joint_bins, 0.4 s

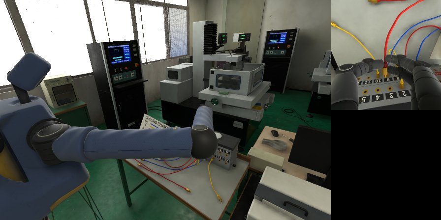R joints 94 58 -103 90 -74 5 39, 803 -472 1020, 5 11 -99, 10 99 12, 4, tips 0 -16 158, 15 7 161, -15 14 160. Torso joints 837. Base. Camera -15 -938 1787, 67 63 -40, 66 -74 -7

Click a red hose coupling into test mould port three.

124 101 121 87 136 140 99 0 128 129 128 128 127 128 128 128 128 127 128 128 128
